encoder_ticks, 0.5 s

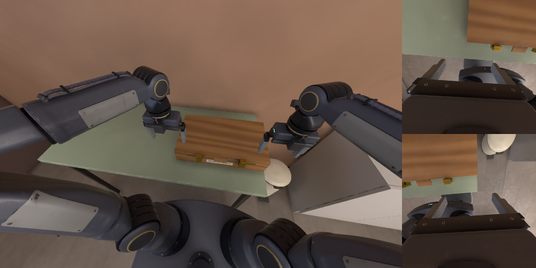R joints -32 -4 -15 108 -21 83 21, 328 -219 243, 0 0 -100, 0 -100 0, 109. L joints -44 -1 -21 108 -19 82 27, 330 180 243, 0 -1 -100, -1 -100 1, 110. Torso joints 424. Base. Camera 46 11 651, 61 9 -78, 15 -99 0
1684,1997,1880,3281,1813,2988,2291,109,1552,2032,1815,3276,1834,2978,2354,110,424,0,0,2048

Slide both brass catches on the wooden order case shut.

1686,1998,1878,3270,1815,2998,2283,110,1552,2028,1816,3271,1829,2990,2353,110,424,0,0,2048
